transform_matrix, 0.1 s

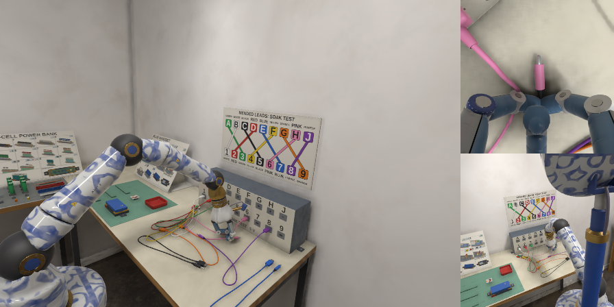R 650 -101 4, 18 -18 -97, -92 -38 -10, 7, tips 0 -4 134, 6 8 135, 18 -11 96. Base. Camera 30 -677 561, 70 67 -24, 70 -71 6
matrix: 0.349 -0.920 0.177 0.650 -0.907 -0.379 -0.184 -0.101 0.236 -0.096 -0.967 0.004; gripper: 0.007; thumb: 0.000 -0.004 0.134; index: 0.006 0.008 0.135; middle: 0.018 -0.011 0.096
base: 0.000 0.000 0.000

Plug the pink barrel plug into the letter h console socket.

matrix: 0.286 -0.948 0.137 0.638 -0.935 -0.308 -0.179 -0.103 0.212 -0.077 -0.974 0.004; gripper: 0.004; thumb: 0.000 0.007 0.125; index: -0.004 -0.001 0.127
